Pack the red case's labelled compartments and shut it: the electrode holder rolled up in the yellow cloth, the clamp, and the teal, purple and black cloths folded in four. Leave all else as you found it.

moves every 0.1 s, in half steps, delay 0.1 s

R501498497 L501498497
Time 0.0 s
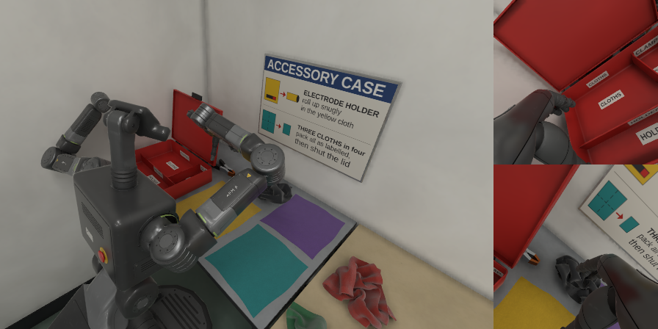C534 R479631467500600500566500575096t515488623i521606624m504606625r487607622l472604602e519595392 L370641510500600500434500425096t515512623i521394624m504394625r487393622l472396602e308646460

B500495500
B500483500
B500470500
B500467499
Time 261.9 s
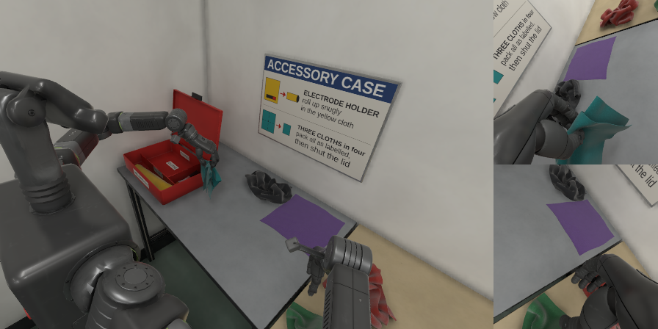C534 R549650340489598487527516595050t515514624i521579626m504579625r488580622l472582610e522604251 L463640455503600503400503500000t517455622i521440625m504441625r488445622l473443609e361600454

L470494535502486499500
hold
L498498501
L500498500500500500500
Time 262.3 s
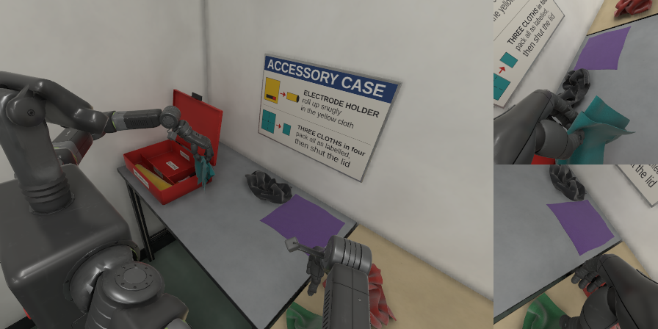C534 R549650340489598487527516595050t515514624i521579626m504579625r488580622l472582610e522604251 L458640461503600504400504492000t517455622i521440625m504441625r488445622l473443609e355601453

hold
hold
hold
L499500498
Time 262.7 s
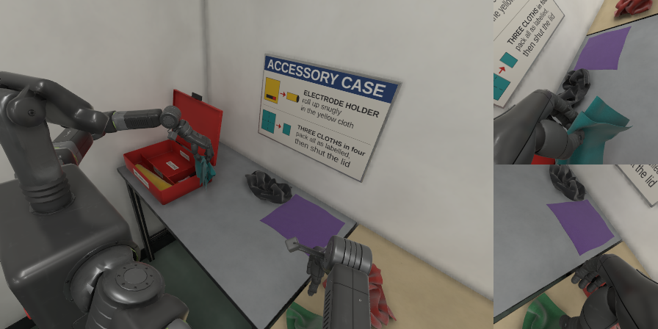C534 R549650340489598487527516595050t515514624i521579626m504579625r488580622l472582610e522604251 L458639462503600504400503492000t517455622i521440625m504441625r488445622l473443609e355601453

hold
hold
hold
L479496524499490498500
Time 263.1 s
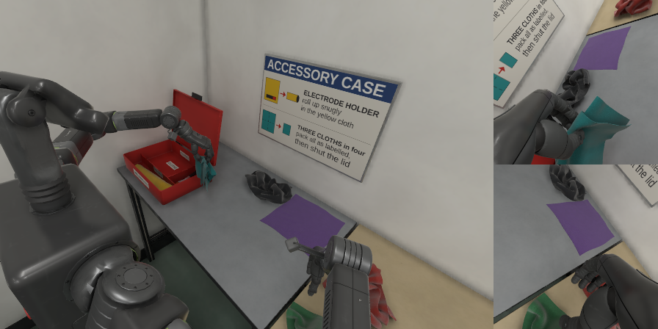C534 R549650340489598487527516595050t515514624i521579626m504579625r488580622l472582610e522604251 L458640461503600504400503492000t517455622i521440625m504441625r488445622l473443609e355601453

L459494548501480497500
L448494562501476497500
L449494559501476497500
L450496560502476499500e462492488
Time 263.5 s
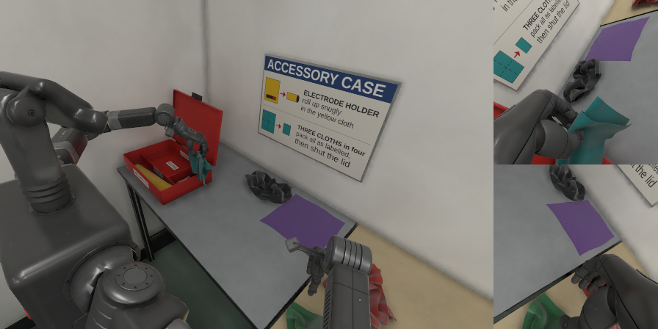C534 R549650340489598487527516595050t515514624i521579626m504579625r488580622l472582610e522604251 L450639472504600504403505477000t517455622i521440625m504441625r488445622l473443609e348601451

L451496558502478499500
L451496558501482497500
L451498558501484497500
L452498559501486497500
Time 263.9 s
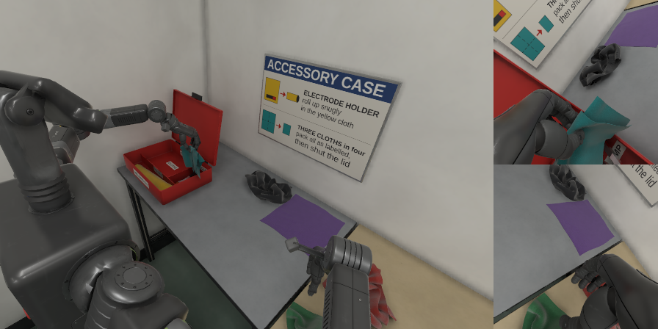C534 R549650340489598487527516595050t515514624i521579626m504579625r488580622l472582610e522603251 L439638485505600506407507463000t517455622i521440625m504441625r488445622l473443609e341601449

L451498558501486497500
L449500559502486499500
L451500558502486499500
L452500559501486497500
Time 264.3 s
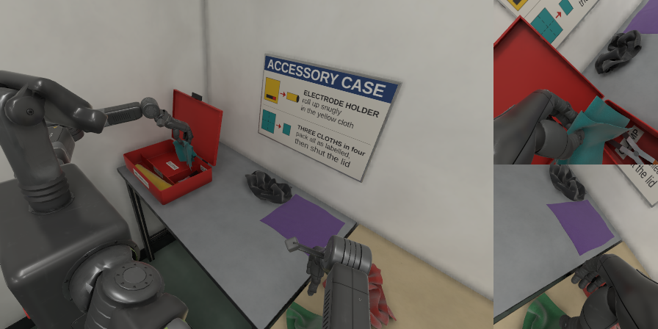C534 R549650340489598487527516595050t515514624i521579626m504579625r488580622l472582610e522603251 L429639497506600507412508454000t517455622i521440625m504441625r488445622l473443609e337602447

L452500557501488497500
L451502558501488497500
L451502558501486497500
L451500558501486497500
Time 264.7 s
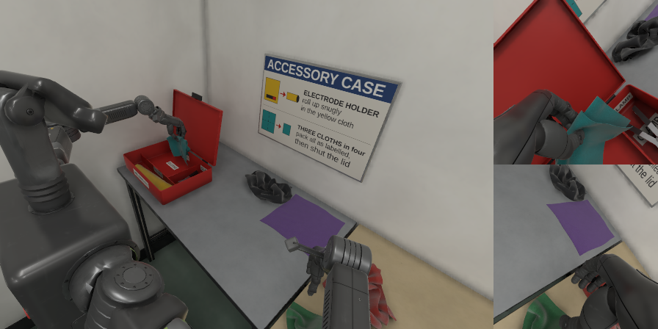C534 R549650340489598487527516595050t515514624i521579626m504579625r488580622l472582610e522603251 L421639508507599507416510447000t517455622i521440625m504441625r488445622l473443609e335602446

L451500558502486499500
L451500558502486499500e501496502
L452500557501486497500e505494504
L451500558501486497500
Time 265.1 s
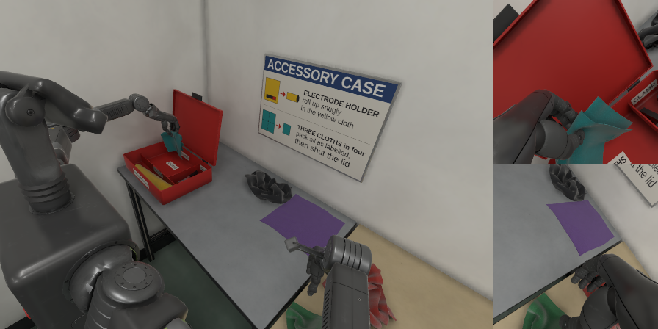C534 R549650340489598487527516595050t515514624i521579626m504579625r488580622l472582610e522604251 L409640522508599508422512438000t517455622i521440625m504441625r488445622l473443609e335602446

L452500557501486497500
L455502553501488497500
L459502548502488499500
L467500538502490499500
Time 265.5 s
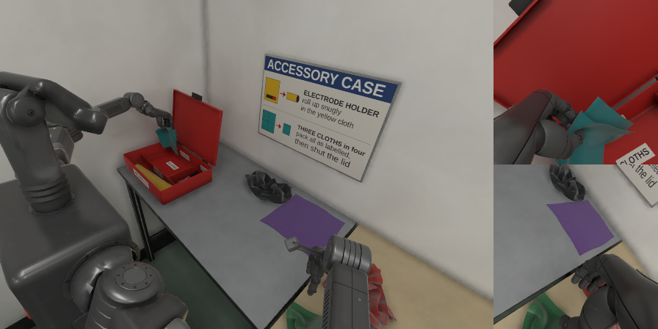C534 R549650340489598487527516595050t515514624i521579626m504579625r488580622l472582610e522604251 L400640533509599509429513431000t517455622i521440625m504441625r488445622l473443609e337603447

L475498529502492499500
L486498515
hold
hold
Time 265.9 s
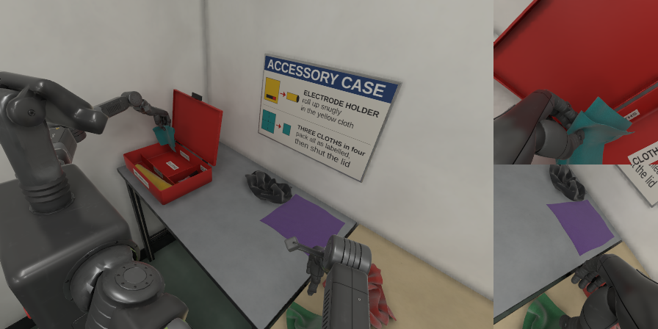C534 R549650340489598487527516595050t515514624i521579626m504579625r488580622l472582610e522604251 L396640537510599510431514429000t517455622i521440625m504441625r488445622l473443609e339603448

hold
hold
hold
L502496499
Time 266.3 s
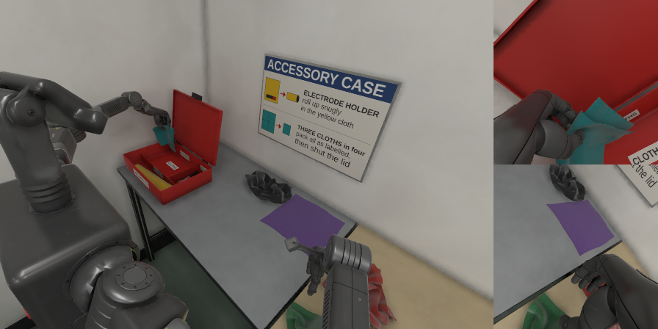C534 R549650340489598487527516595050t515514624i521579626m504579625r488580622l472582610e522604251 L396640537509599510431514429000t517455622i521440625m504441625r488445622l473443609e339603448

hold
hold
hold
hold
L501504497
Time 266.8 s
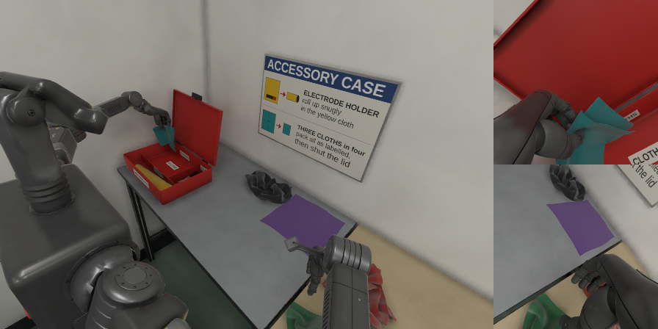C534 R549650340489598487527516595050t515514624i521579626m504579625r488580622l472582610e522604251 L396640537509599510431514429000t517455622i521440625m504441625r488445622l473443609e339603448

L501510497
L499518498
L499522498
L501526497
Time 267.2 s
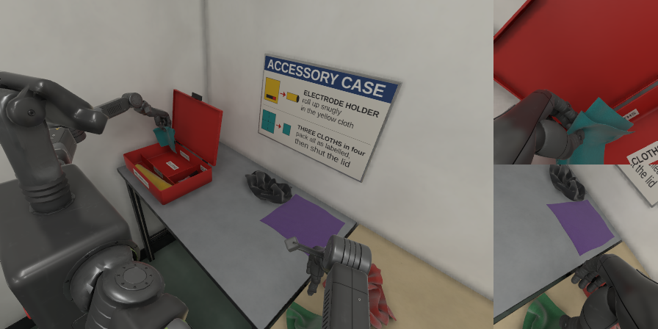C534 R549650340489598487527516595050t515514624i521579626m504579625r488580622l472582610e522604251 L397642537509599510431514429000t517455622i521440625m504441625r488445622l473443609e339604448

L501528497
L501528497
L501528497
L502528499
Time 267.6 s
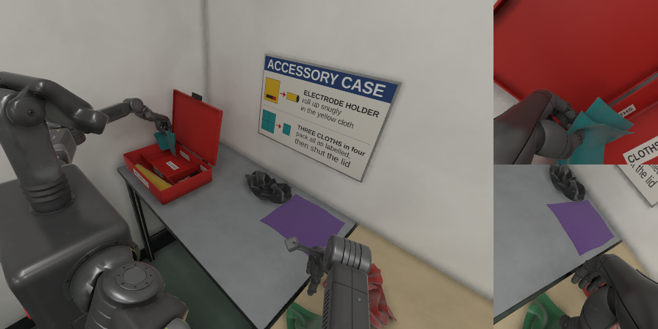C534 R549650340489598487527516595050t515514624i521579626m504579625r488580622l472582610e522604251 L397649537509599510431514429000t517455622i521440625m504441625r488445622l473443609e338606448

L503528501499500498500
L507526503502500496500
L509524506506500494500
L510524508508500493500
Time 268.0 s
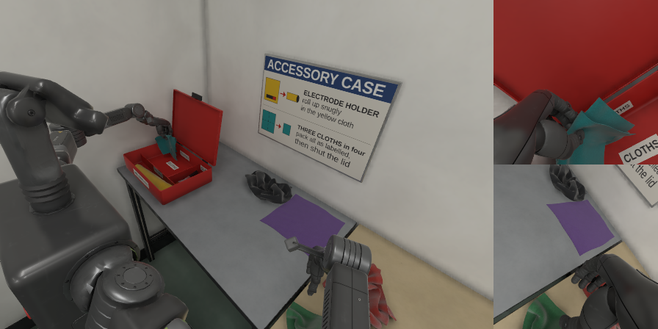C534 R549650340489598487527516595050t515514624i521579626m504579625r488580622l472582610e522604251 L398655537511599511431516429000t517455622i521440625m504441625r488445622l473443609e339608448

L511524510509500492500e504508502
L511522510509500492500
L509522506508500493500
L502522499506500494500
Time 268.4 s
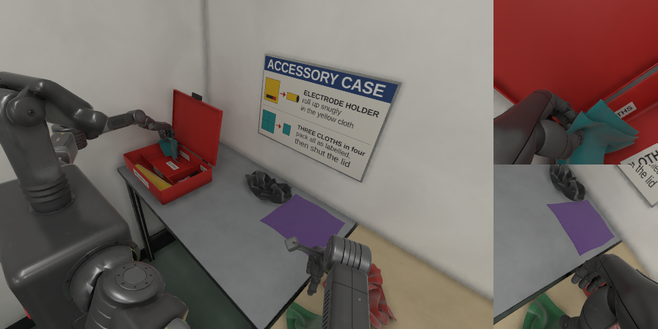C534 R549650340489598487527516595050t515514624i521579626m504579625r488580622l472582610e522604251 L400661540516597517432523430000t517455622i521440625m504441625r488445622l473443609e339611448

L493520492506500494500
L485518486506500494500
L482518483504500495500
L482516483504500495500
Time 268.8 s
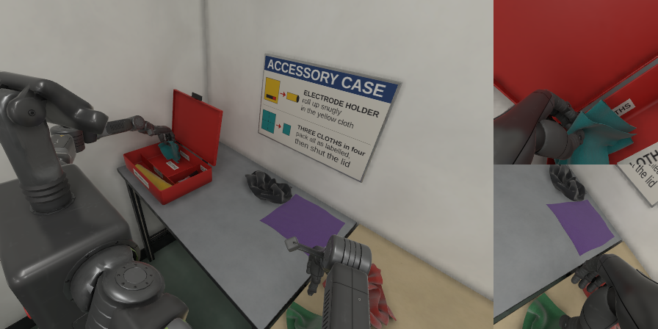C534 R549650340489598487527516595050t515514624i521579626m504579625r488580622l472582610e522604251 L399665539520596520433528431000t517455622i521440625m504441625r488445622l473443609e336612446

L485514483
L487510487503500498500
L492508491
L497504495
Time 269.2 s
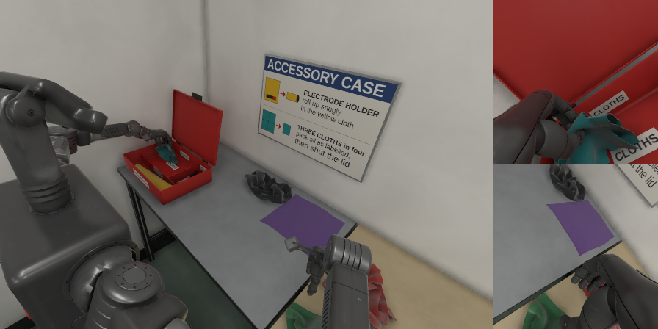C534 R549650340489598487527516595050t515514624i521579626m504579625r488580622l472582610e522604251 L396668535522595522434532432000t517455622i521440625m504441625r488445622l473443609e332613444

hold
hold
L499498498
hold
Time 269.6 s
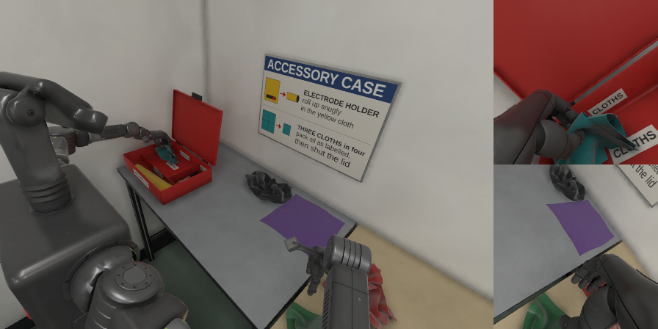C534 R549650340489598487527516595050t515514624i521579626m504579625r488580622l472582610e522604251 L396669535522595523434532432000t517455622i521440625m504441625r488445622l473443609e331613443

hold
hold
hold
hold
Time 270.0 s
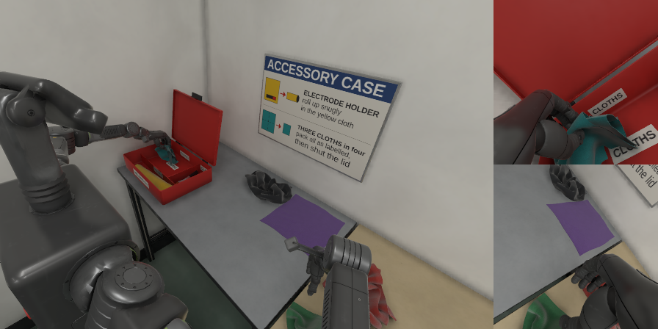C534 R549650340489598487527516595050t515514624i521579626m504579625r488580622l472582610e522604251 L395669535522595523434532432000t517455622i521440625m504441625r488445622l473443609e331613443

hold
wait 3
L503492501
L504486502498500501500
L505480504495500503500
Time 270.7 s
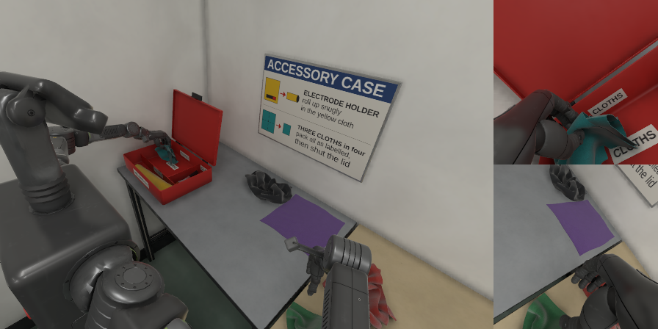C534 R549650340489598487527516595050t515514624i521579626m504579625r488580622l472582610e522604251 L395668535522595523434532432000t517455622i521440625m504441625r488445622l473443609e331613443

L506478506494500506500
L509474506494500506500
L509474506496500505500
L511478510496500505500
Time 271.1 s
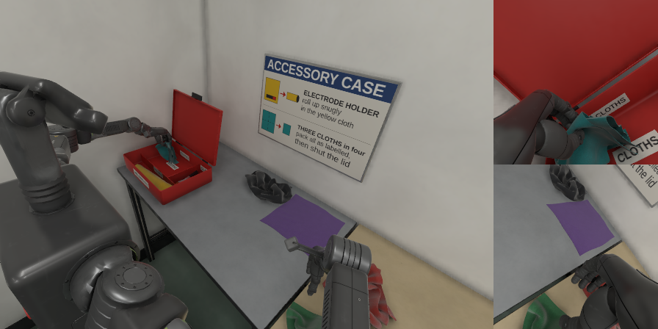C534 R549650340489598487527516595050t515514624i521579626m504579625r488580622l472582610e522604251 L397664536519596519433527431000t517455622i521440625m504441625r488445622l473443609e334611445

L515486514498500504500
L519492519498500504500
L519498519
L518502517
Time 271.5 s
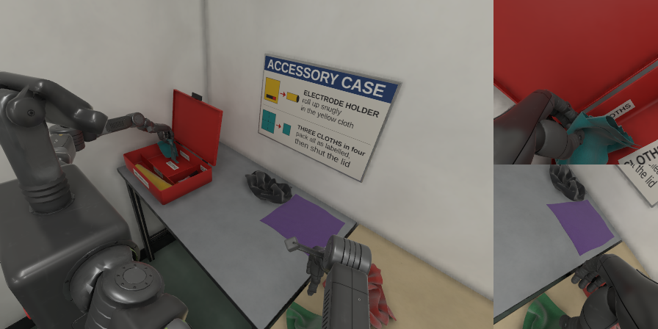C534 R549650340489598487527516595050t515514624i521579626m504579625r488580622l472582610e522604251 L399661539517597517432524430000t517455622i521440625m504441625r488445622l473443609e338611447

L515506514
L510512508502500499500
L502516503503500498500
L500516500504500495500
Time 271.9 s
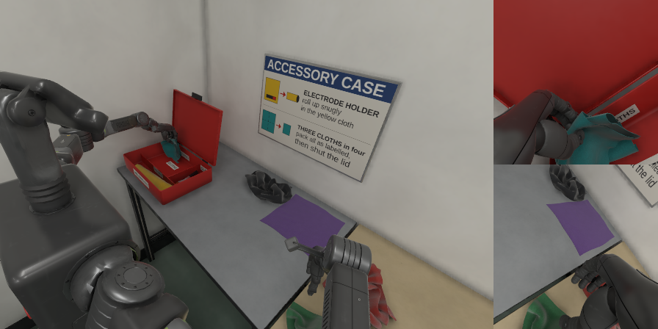C534 R549650340489598487527516595050t515514624i521579626m504579625r488580622l472582610e522604251 L402663542516597517432523430000t517455622i521440625m504441625r488445622l473443609e344613449

L500514500
hold
hold
hold
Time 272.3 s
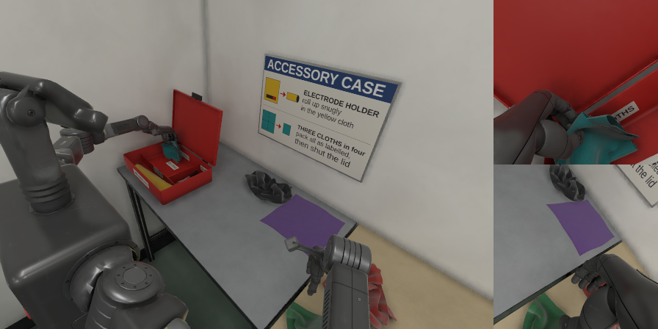C534 R549650340489598487527516595050t515514624i521579626m504579625r488580622l472582610e522604251 L403666542519597518433526431000t517455622i521440625m504441625r488445622l473443609e344615449

hold
hold
L499498498
hold
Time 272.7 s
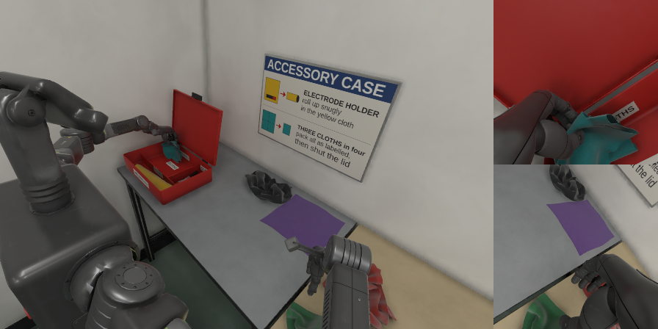C534 R549650340489598487527516595050t515514624i521579626m504579625r488580622l472582610e522604251 L403666542519597518433526431000t517455622i521440625m504441625r488445622l473443609e344615449

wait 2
L500488496498500501500
L498478492498500504500
L496466489494500506500e491472501
L493460485491500508500
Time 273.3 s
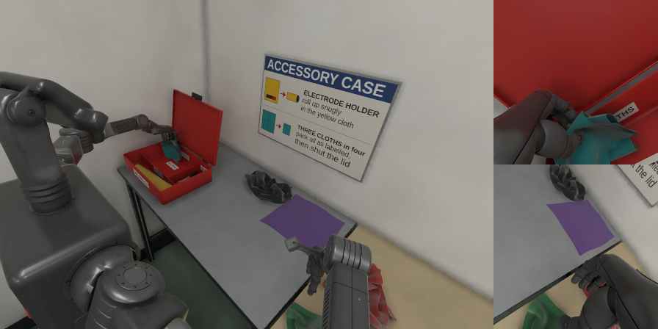C534 R549650340489598487527516595050t515514624i521579626m504579625r488580622l472582610e522604251 L402664541517597517432524431000t517455622i521440625m504441625r488445622l473443609e342612449

L491452482492500510500
L493448481492500510500
L493450481490500511500
L495454480490498511500
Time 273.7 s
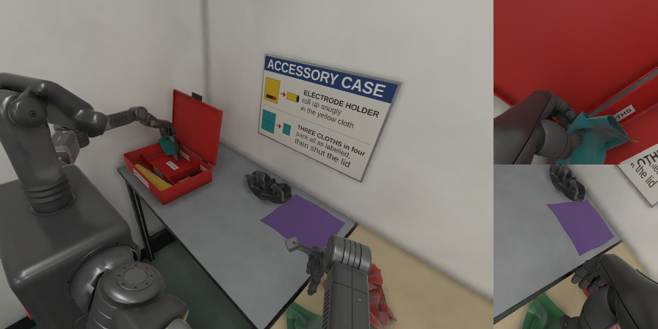C534 R549650340489598487527516595050t515514624i521579626m504579625r488580622l472582610e522604251 L400654538510599511431515429000t517455622i521440625m504441625r488445622l473443609e341606449

L497462479489494509500
L501470478490488506500
L503476477491482505500
L506482475491476505500
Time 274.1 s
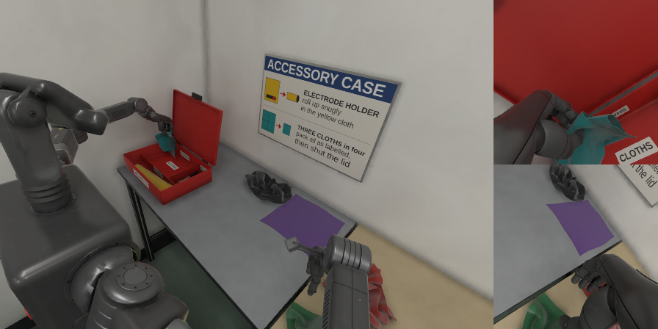C534 R549650340489598487527516595050t515514624i521579626m504579625r488580622l472582610e522604251 L400647533504600504435506424000t517455622i521440625m504441625r488445622l473443609e339603448

L508490474490472503500
L508494474490470503500
L508496474490470503500
L509494476490472503500
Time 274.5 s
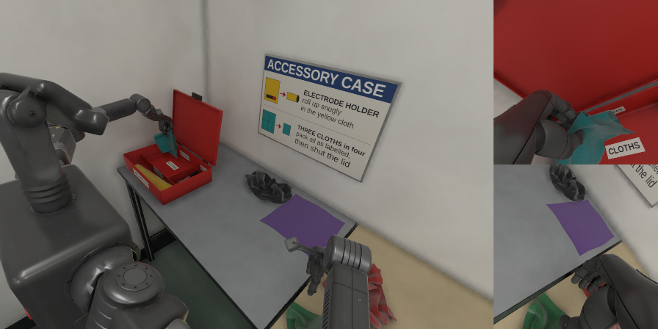C534 R549650340489598487527516595050t515514624i521579626m504579625r488580622l472582610e522604251 L401646529501600499449500414000t517455622i521440625m504441625r488445622l473443609e338602448

L511494475490472503500
L510496473493470504500
L510496473493470504500
L509494476490472503500e512486504
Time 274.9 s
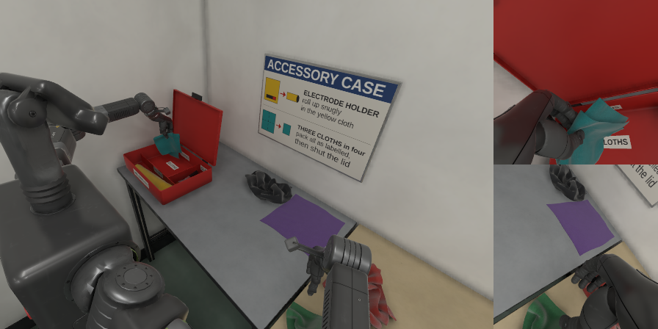C534 R549650340489598487527516595050t515514624i521579626m504579625r488580622l472582610e522604251 L403645523500600493468493405000t517455622i521440625m504441625r488445622l473443609e339601448

L509494476490472503500
L508496474490472503500
L509498476490472503500
L510496478490472503500
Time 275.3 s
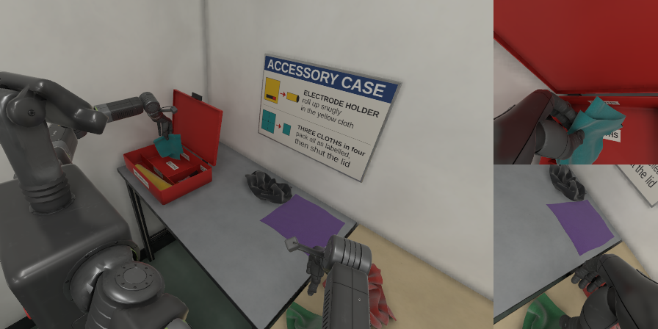C534 R549650340489598487527516595050t515514624i521579626m504579625r488580622l472582610e522604251 L405644517500599486491486401000t517455622i521440625m504441625r488445622l473443609e342598449

L511498479492472502500
L509500480496470500500
L510500482495470499500
L511500484495470499500
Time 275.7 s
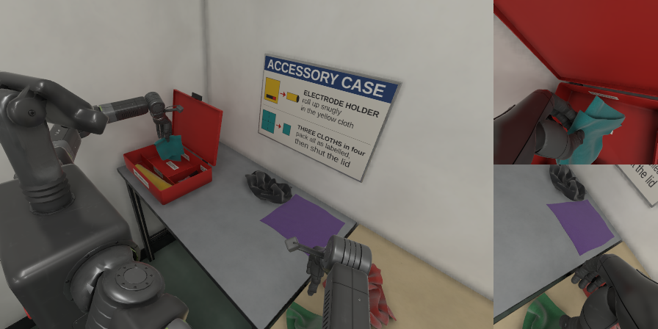C534 R549650340489598487527516595050t515514624i521579626m504579625r488580622l472582610e522604251 L407644513503598482512481403000t517455622i521440625m504441625r488445622l473443609e345598450

L510502485495470499500
L511502484495470499500
L511502484495472499500
L511502484496470498500
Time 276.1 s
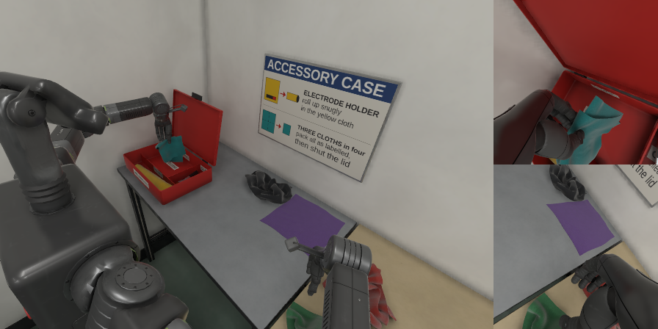C534 R549650340489598487527516595050t515514624i521579626m504579625r488580622l472582610e522604251 L409645510507597479530478407000t517455622i521440625m504441625r488445622l473443609e348598451

L510502485496470498500
L510502485493470497500e516494504
L511502487493470497500
L512502486495472499500
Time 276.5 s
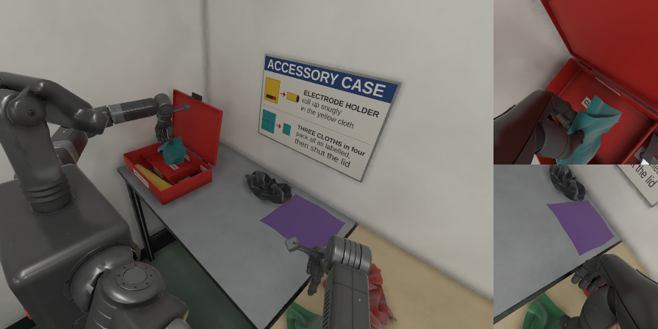C534 R549650340489598487527516595050t515514624i521579626m504579625r488580622l472582610e522604251 L412646507514597478549474417000t517455622i521440625m504441625r488445622l473443609e352598452

L511506484495472499500
L510512485496472498500
L509520488497480499500
L509528488497488499500
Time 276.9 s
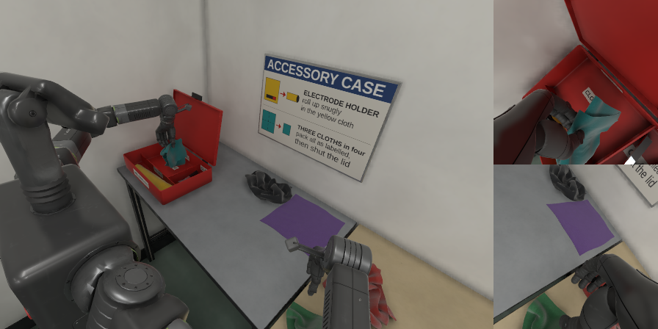C534 R549650340489598487527516595050t515514624i521579626m504579625r488580622l472582610e522604251 L415648504521595478566470431000t517455622i521440625m504441625r488445622l473443609e356598453

L507534489
L505536490
R499498498 L503532493
L502524496
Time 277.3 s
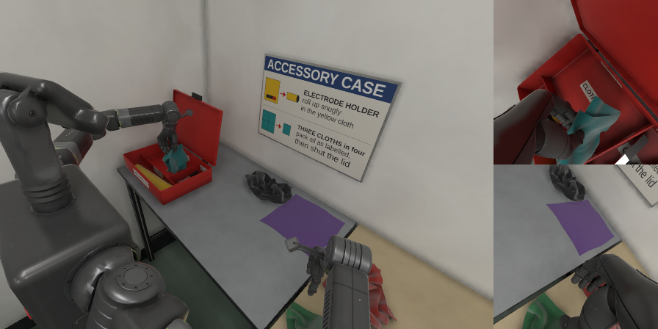C534 R549650340489598487527516595050t515514624i521579626m504579625r488580622l472582610e522604251 L417655502522595478568469434000t517455622i521440625m504441625r488445622l473443609e356601454

L501512497
hold
hold
hold
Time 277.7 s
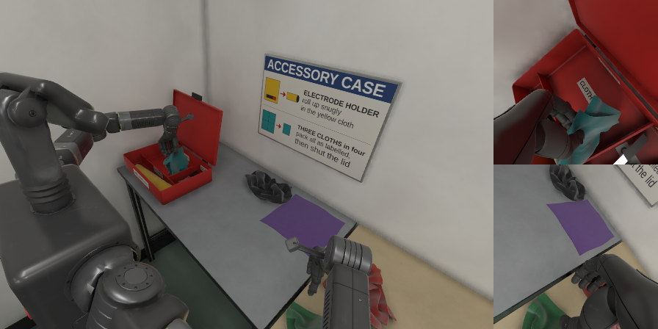C534 R549650340489598487527516595050t515514624i521579626m504579625r488580622l472582610e522604251 L417658502522595478568469434000t517455622i521440625m504441625r488445622l473443609e356602454

L500498500
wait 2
L498502501
L496508505
L495514508
L495518510499498498500
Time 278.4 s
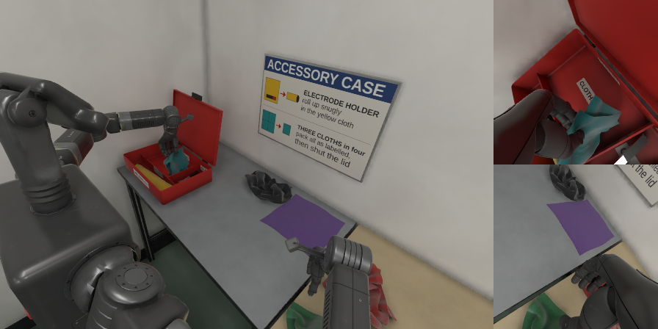C534 R549650340489598487527516595050t515514624i521579626m504579625r488580622l472582610e522604251 L417659502522595478568469433000t517455622i521440625m504441625r488445622l473443609e356602454

L494520513
L492522514501500497500
L490522515
L489518516499500498500e499500498
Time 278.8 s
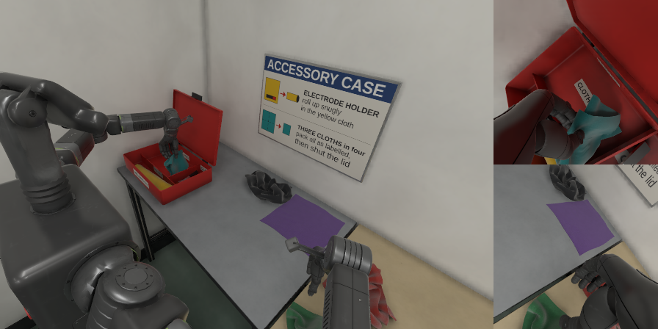C534 R549650340489598487527516595050t515514624i521579626m504579625r488580622l472582610e522604251 L416664505523595478568468434000t517455622i521440625m504441625r488445622l473443609e357605454

L486516515
L484514516499500498500
L482514516
L480512517499500498500
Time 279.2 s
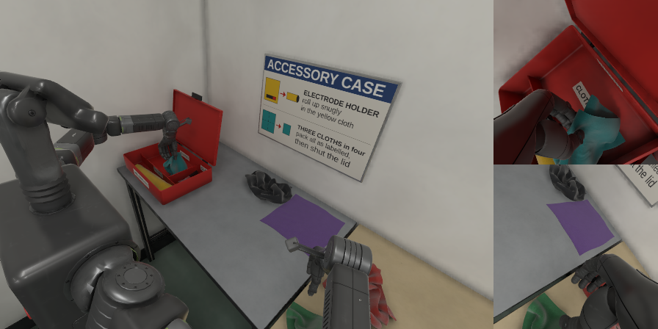C534 R549650340489598487527516595050t515514624i521579626m504579625r488580622l472582610e522604251 L413668509524594477568467434000t517455622i521440625m504441625r488445622l473443609e357605454

L480512517
L480512517499500498500
L481512519
L480512517499500498500
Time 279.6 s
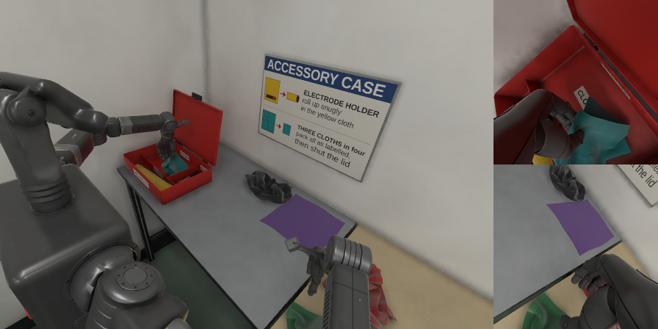C534 R549650340489598487527516595050t515514624i521579626m504579625r488580622l472582610e522604251 L409670512525594476567465434000t517455622i521440625m504441625r488445622l473443609e356607453

L480512517498500497500
L478512518
L479510520499498498500
L481510519499500498500
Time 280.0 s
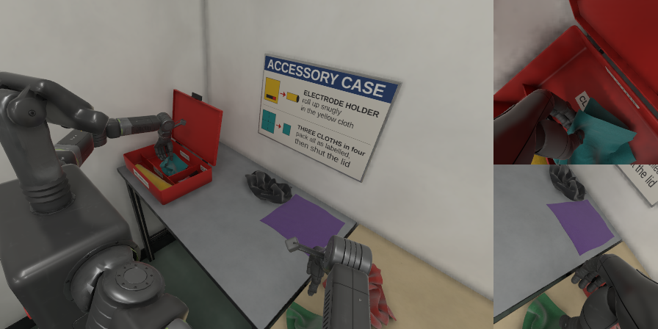C534 R549650340489598487527516595050t515514624i521579626m504579625r488580622l472582610e522604251 L405673516526593475567464435000t517455622i521440625m504441625r488445622l473443609e356608453

L480510517498500497500
L480510517
L481508519499500498500
L481510519499500498500
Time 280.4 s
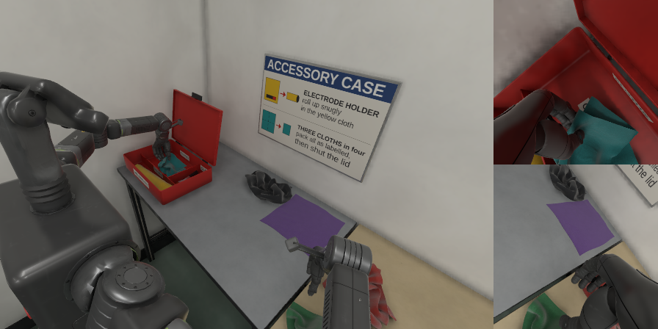C534 R549650340489598487527516595050t515514624i521579626m504579625r488580622l472582610e522604251 L401676520528592473566462436000t517455622i521440625m504441625r488445622l473443609e357609453

L478510518498500497500
L478510518
L481510519498500497500
L481510519
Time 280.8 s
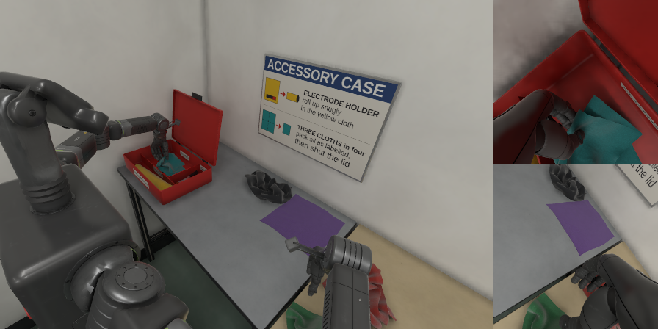C534 R549650340489598487527516595050t515514624i521579626m504579625r488580622l472582610e522604251 L397678524529591472565459436000t517455622i521440625m504441625r488445622l473443609e359611454

L482510516497500499500
L483508515499500498500
L487506513499500498500
L489504509
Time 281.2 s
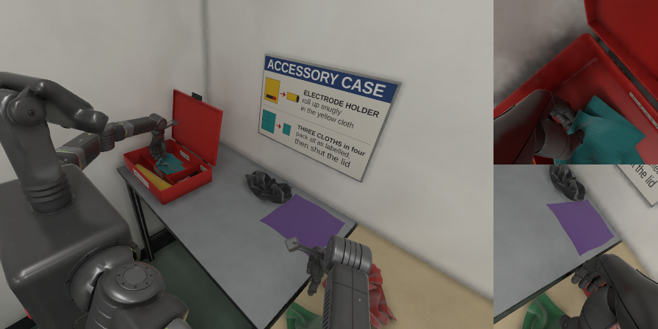C534 R549650340489598487527516595050t515514624i521579626m504579625r488580622l472582610e522604251 L394680527531590470565457437000t517455622i521440625m504441625r488445622l473443609e363613454

L495502503
hold
hold
hold
L499498498499502498500
